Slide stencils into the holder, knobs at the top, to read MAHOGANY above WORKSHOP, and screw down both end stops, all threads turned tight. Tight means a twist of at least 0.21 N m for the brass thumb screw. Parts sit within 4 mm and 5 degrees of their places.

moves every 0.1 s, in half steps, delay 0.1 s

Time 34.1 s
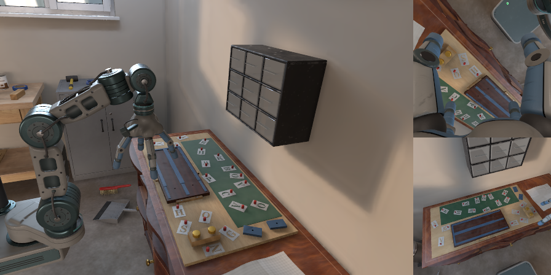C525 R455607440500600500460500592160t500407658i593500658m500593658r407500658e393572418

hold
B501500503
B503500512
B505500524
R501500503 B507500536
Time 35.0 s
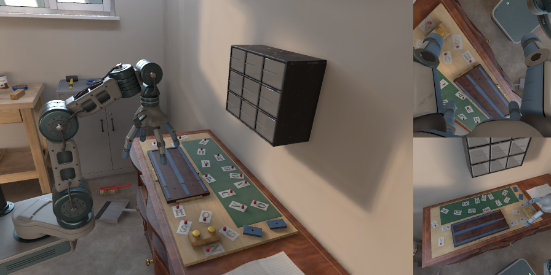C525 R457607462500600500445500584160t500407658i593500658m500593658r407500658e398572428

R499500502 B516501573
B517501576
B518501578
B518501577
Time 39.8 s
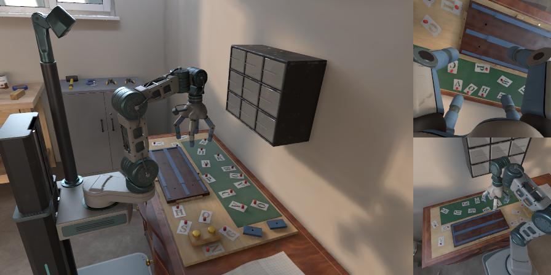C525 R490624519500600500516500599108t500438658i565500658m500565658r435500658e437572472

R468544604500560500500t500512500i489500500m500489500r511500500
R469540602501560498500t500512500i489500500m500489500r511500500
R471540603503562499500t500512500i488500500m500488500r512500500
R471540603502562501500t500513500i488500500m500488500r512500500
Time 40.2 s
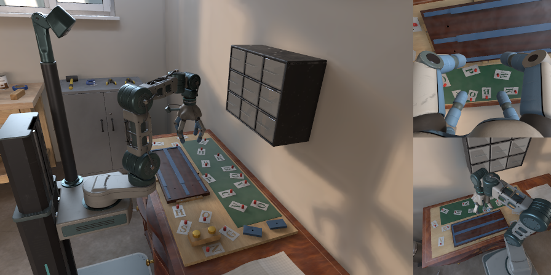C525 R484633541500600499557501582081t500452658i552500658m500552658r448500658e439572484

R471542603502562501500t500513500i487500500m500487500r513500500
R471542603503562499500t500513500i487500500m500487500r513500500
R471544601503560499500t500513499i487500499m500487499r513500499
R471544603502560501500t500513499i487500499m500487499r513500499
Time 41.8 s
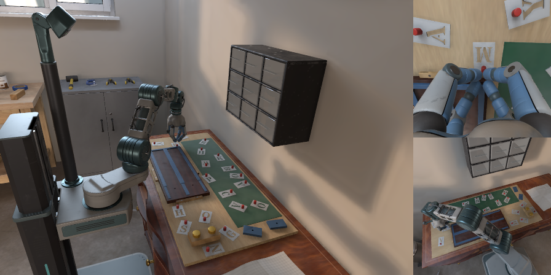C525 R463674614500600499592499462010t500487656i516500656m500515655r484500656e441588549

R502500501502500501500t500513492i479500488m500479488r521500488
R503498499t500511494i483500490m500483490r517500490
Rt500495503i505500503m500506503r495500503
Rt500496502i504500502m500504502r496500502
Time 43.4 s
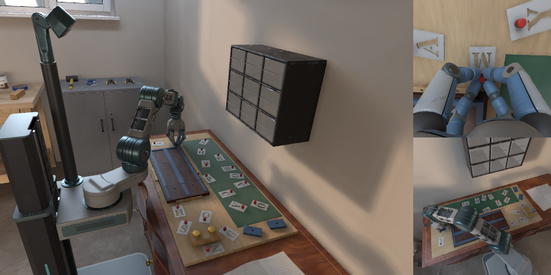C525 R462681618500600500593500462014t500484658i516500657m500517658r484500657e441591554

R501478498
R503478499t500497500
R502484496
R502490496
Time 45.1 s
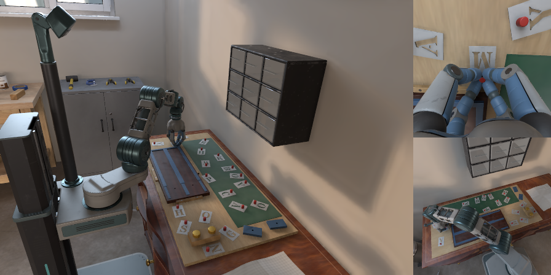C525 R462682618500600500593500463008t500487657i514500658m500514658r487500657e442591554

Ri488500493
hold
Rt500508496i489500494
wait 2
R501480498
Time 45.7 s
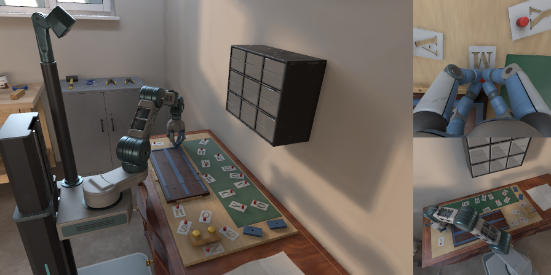C525 R462682618500600500593500463007t500487657i513500656m500513657r487500656e442591554

R502460494
R510446470500494500500
R522446442500486500500
R532462412500476500500
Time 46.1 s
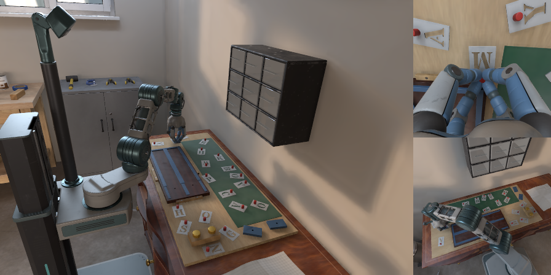C525 R464674614500600500594500466007t500487657i513500656m500513657r487500656e441588550

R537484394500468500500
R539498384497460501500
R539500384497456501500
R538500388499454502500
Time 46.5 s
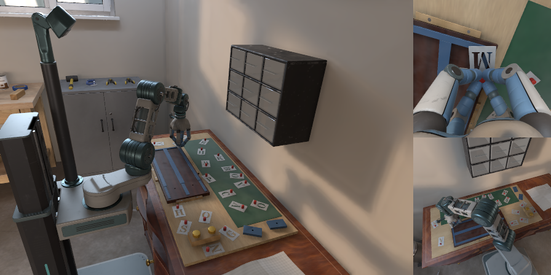C525 R471671591500600500600500490007t500487657i513500656m500513657r487500656e444579532

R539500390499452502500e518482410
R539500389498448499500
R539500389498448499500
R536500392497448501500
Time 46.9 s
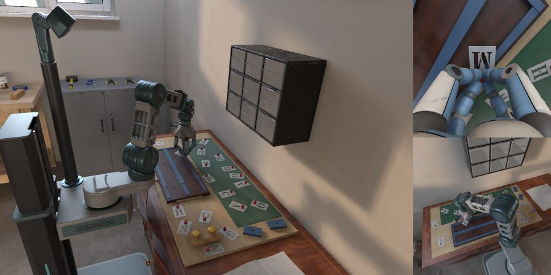C525 R479671568501600501596499526004t500488656i512500656m500512657r488500656e447575513

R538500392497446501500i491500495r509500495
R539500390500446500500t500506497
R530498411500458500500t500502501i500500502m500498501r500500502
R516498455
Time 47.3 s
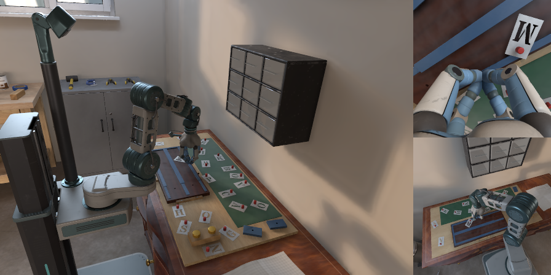C525 R487671545500600501580499560002t500490656i511500655m500510656r489500655e447573496

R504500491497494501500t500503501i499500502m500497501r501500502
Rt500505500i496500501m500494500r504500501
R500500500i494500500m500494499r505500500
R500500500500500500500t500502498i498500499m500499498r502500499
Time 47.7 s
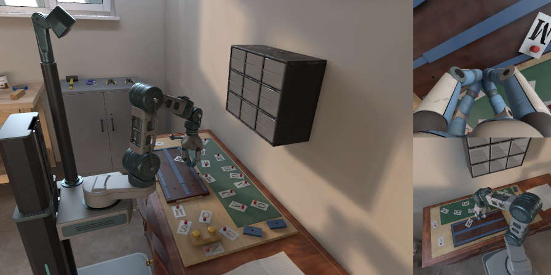C525 R488671541500600500576500565003t500489659i512500659m500511659r488500659e447573492

R495498511t500488498i511500498m500512497r489500498
R487494527501502498500t500487499i511500498m500511498
R477494551505516493500t500490499r491500499
R467496569507532488500
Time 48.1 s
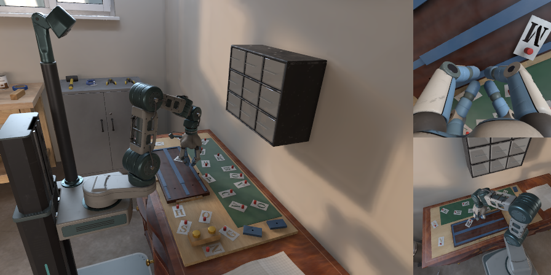C525 R486670545501600501577499563022t500479658i520500658m500520657r480500657e447573493

R462500575509540489500
R464500578511540489500
R471502566508530492500
R478502547503516497500
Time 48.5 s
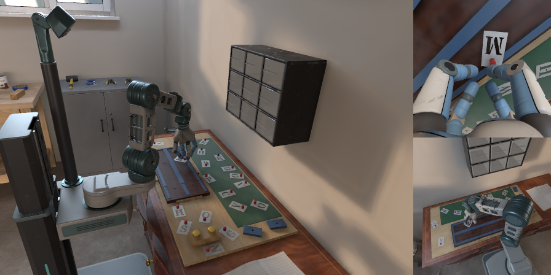C525 R479670561510599506591489540026t500477657i523500657m500522658r478500657e443572500

R487502525
hold
R499500502
hold
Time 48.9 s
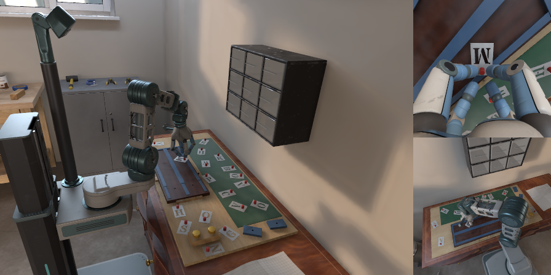C525 R477670566511599506593488535026t500477657i523500657m500522658r478500657e442573505

hold
R501508498
R501518498497502501500
R502524501
R503524503
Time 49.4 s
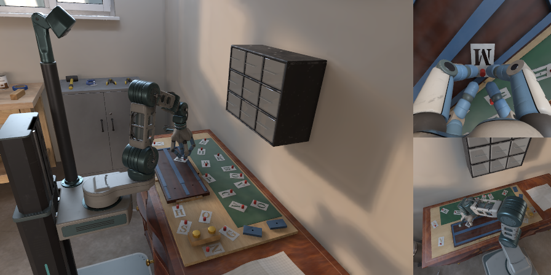C525 R477673566510599505593489535026t500477657i523500657m500522658r478500657e443573506

R502520501
R502516501
R500508500
hold
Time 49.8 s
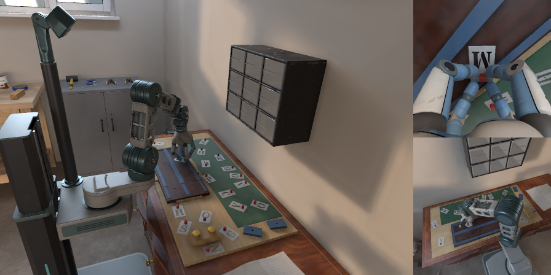C525 R478677566510599504593489535026t500477657i523500657m500522658r478500657e444574509

R500500500
Rt500502500i498500500m500497500r502500500
Rt500505500i495500500m500495500r505500500
Rm500494500
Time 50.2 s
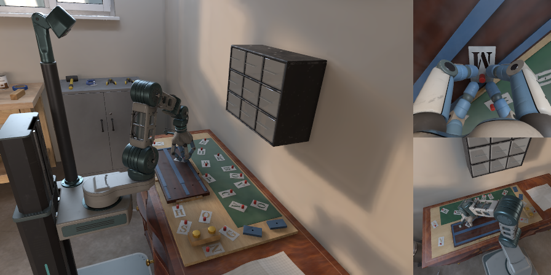C525 R478677566510599504593489535024t500478657i522500657m500521658r479500657e444574509

Rt500505500i495500500m500494500r505500500
Rt500505500i495500500m500494500r505500500
Rt500505500i495500500m500494500r505500500
Rt500505500i495500500m500494500r505500500
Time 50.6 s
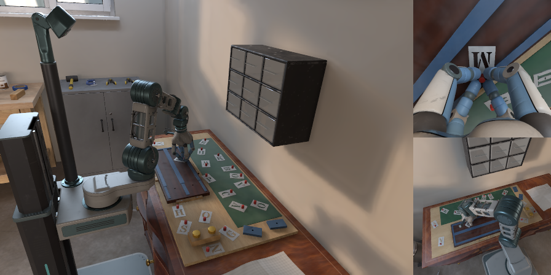C525 R478677566510599505593489535011t500485657i516500658m500514658r485500657e444574509

Rt500499500i495500500m500499499r505500500
Rt500502499i497500499m500496498r503500499
Rt500506497i492500496m500490495r508500496
Rt500510495i488500492m500485492r512500492
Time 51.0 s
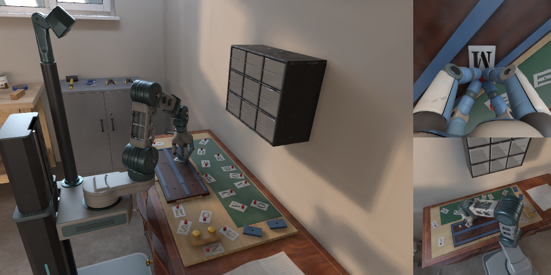C525 R478677566510599505593489535009t500485658i514500658m500513658r486500658e444574509

Rt500510495i486500492m500484492r514500492
hold
Ri487500493m500485492
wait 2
R503482493
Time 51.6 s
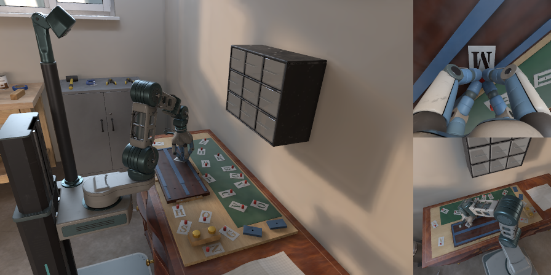C525 R478677566510599504593489535006t500487657i513500657m500512658r487500657e444574509

R508464480500498500500
R521466444498490499500
R532480412498480499500
R540492391496468500500
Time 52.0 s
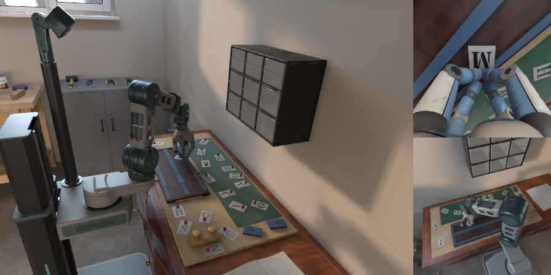C525 R480672561510599504592489538006t500487657i513500657m500512658r487500657e443573502

R544498384493456501500
R546500383492450503500
R545500385493446506500
R544500384492446508500
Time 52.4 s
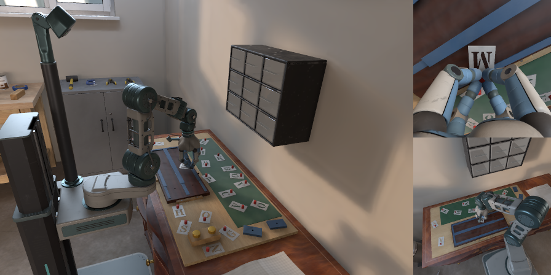C525 R489671537508600504577491563006t500487657i513500657m500512658r487500657e442572486

R543500386492448508500
R542502392492456508500
R538508403495466507500
R526518433497478503500
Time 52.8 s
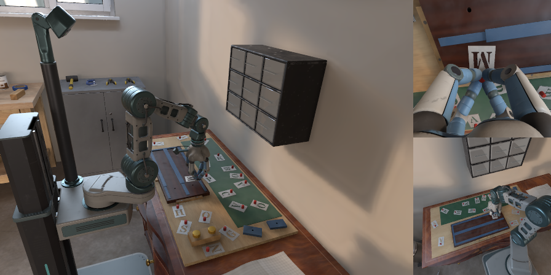C525 R497671513502600501550498587006t500487657i513500657m500512658r487500657e444572476

R513524462
R505518487
R502506496500500500500
hold
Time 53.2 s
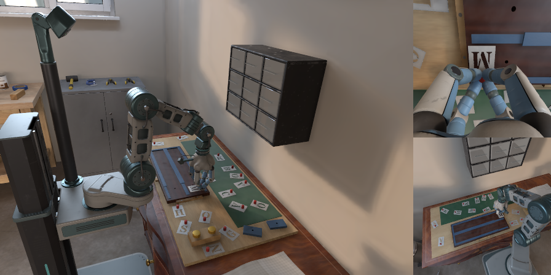C525 R501675503500600500541500591006t500487657i513500657m500512658r487500657e447572474

hold
R500508500502500494500
R500514500504500491500
R498514499503500493500
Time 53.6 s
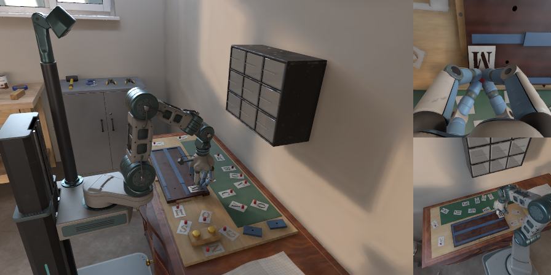C525 R501675503501600501541499591006t500487657i513500657m500512658r487500657e446572473

R498510499502500496500
R496506498
hold
R498502499498500504500
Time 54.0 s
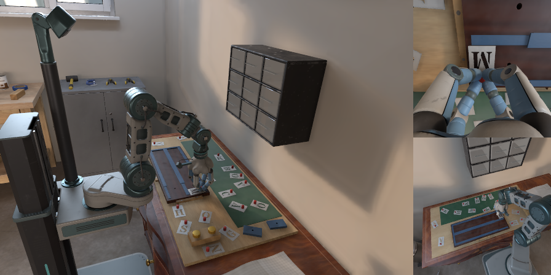C525 R501678503505600502541496591006t500487657i513500657m500512658r487500657e445572472

R501506503496500509500
R499506508496500509500
R496502516
R490502528
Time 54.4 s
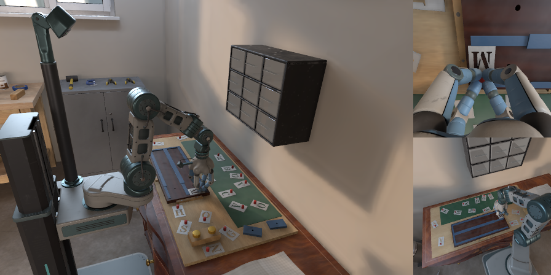C525 R500678503500600501541499591006t500487657i513500657m500512658r487500657e448572474

R486502540
R483502541
R485502537
R489502526
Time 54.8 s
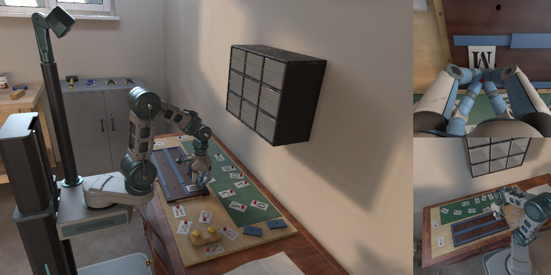C525 R498678510500600500541500591006t500487657i513500657m500512658r487500657e448572477

R495502513t500506497i490500495m500489494r510500495
R498500506t500502499i497500498m500496498r503500498
Rt500499500i501500500m500501500r499500500
Rt500497500i503500500m500503500r497500500
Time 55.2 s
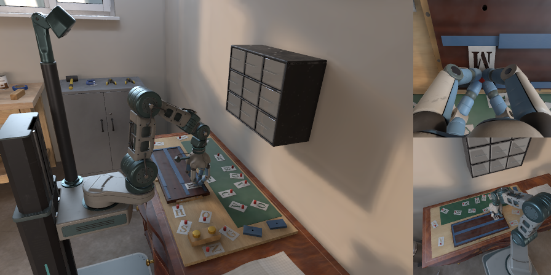C525 R497678514500600500541500591007t500486657i513500657m500512658r487500658e448572479

R500500500t500495500i505500500m500505500r495500500
Rt500491500i509500500m500511500r491500500
Rt500494500i507500500m500512499r490500500
Rm500511499r490500500
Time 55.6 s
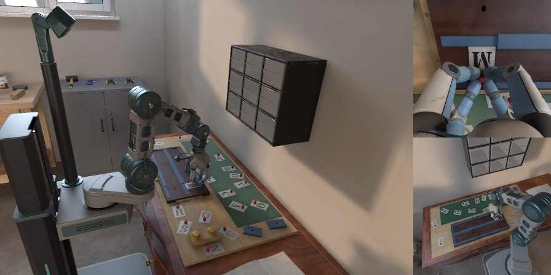C525 R496678514500600500541500591016t500481657i518500657m500516657r483500657e448572479

R503496499i501500500m500506500r495500500
R503480497m500500501
R512466492500502500500m500497501r502500501
R537466472500512500500
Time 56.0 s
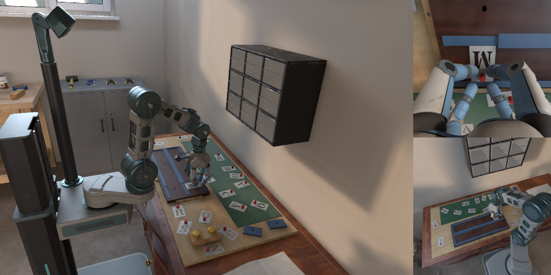C525 R497676514500600500541500591029t500477657i523500658m500526657r475500657e447572478

R565474451500524500500
R584486437500538500500
R593496432499550497500
R595502431499556497500e558514491
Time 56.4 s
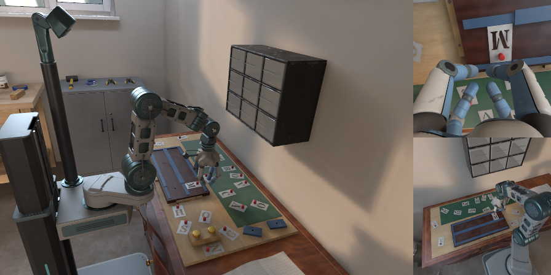C525 R509671505500600501555499583026t500477657i522500658m500523658r477500658e451573476

R595502431501558498500e561518488
R594500430501558498500e561522488
R592500434499556497500
R586504438499548497500
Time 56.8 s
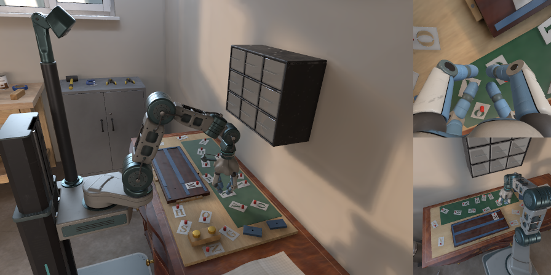C525 R529671490501600501584499554026t500477657i522500658m500523658r477500658e464577474

R577510443501536498500
R553520461501522498500
R527528481499510497500
R508520497
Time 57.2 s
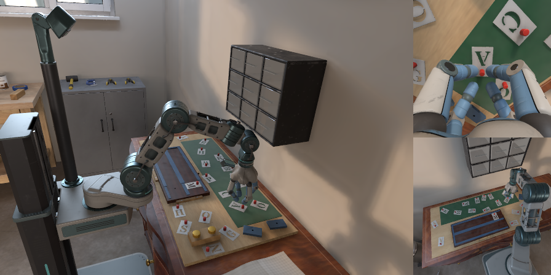C525 R544673478501600501596499529026t500477657i522500658m500523658r477500658e476583472

R502506501
hold
hold
R499516502
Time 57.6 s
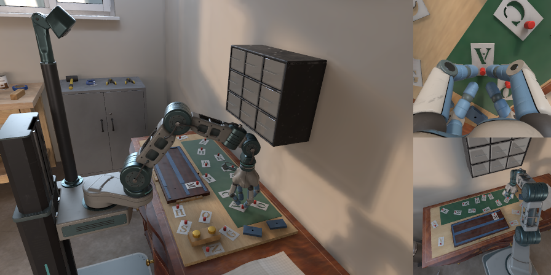C525 R545676478502600500596498528026t500477657i522500658m500523658r477500658e477584472

R499532502t500505500i495500500m500495500r506500500
R499532502
R500520500t500505500i495500500m500495500r506500500
R500508500t500505500i495500500m500494500r506500500
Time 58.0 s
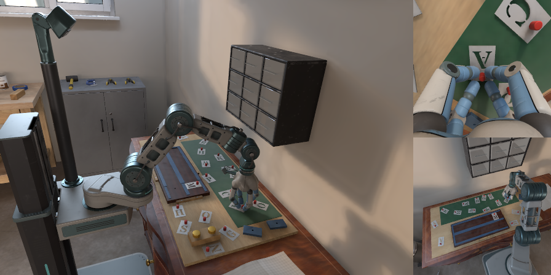C525 R545681478502600500596498528018t500482658i519500658m500519658r481500658e479585472

Rt500505500i495500500m500495500r506500500
Rt500505500i495500500m500494500
Rt500505500i495500500m500494500r506500500
Rt500502499i496500498m500496498r505500498
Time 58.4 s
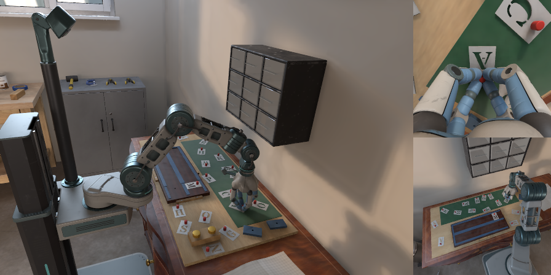C525 R545681478502600500596498528009t500486658i514500658m500514658r486500659e479585472

Rt500505497i491500495m500491495r510500495
Rt500508494i486500491m500486491r515500490
Rt500509495
hold
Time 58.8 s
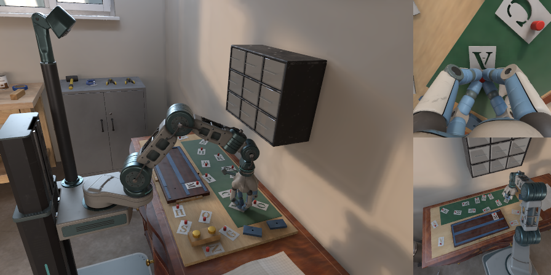C525 R545682478502600500596498528007t500487657i513500657m500513658r488500658e479585472

Rt500508496i487500493r514500492
hold
hold
R500482500
R495462502500498500500
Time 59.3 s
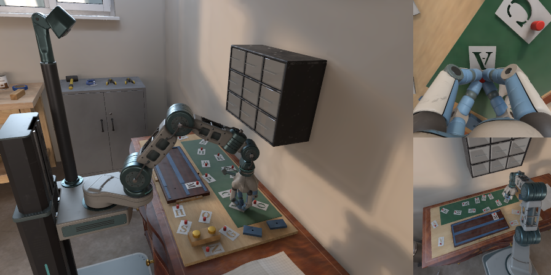C525 R545681478502600500596498528007t500487657i513500657m500513657r488500657e479585472

R475450513500490500500
R452450528500482500500
R427466541499466502500
R413486549499452502500
